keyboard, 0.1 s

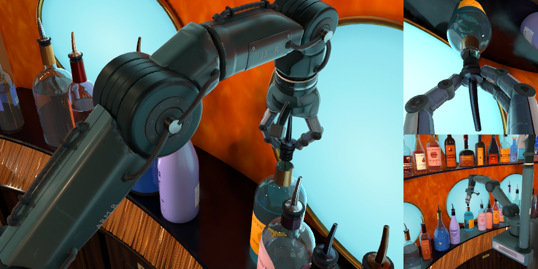R 143 417 576, 8 97 23, -92 -2 39, 19, tips 0 -17 121, 10 17 123, -10 17 123. Camera 706, 0 57 82, 100 0 0

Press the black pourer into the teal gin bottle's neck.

> f5 x14
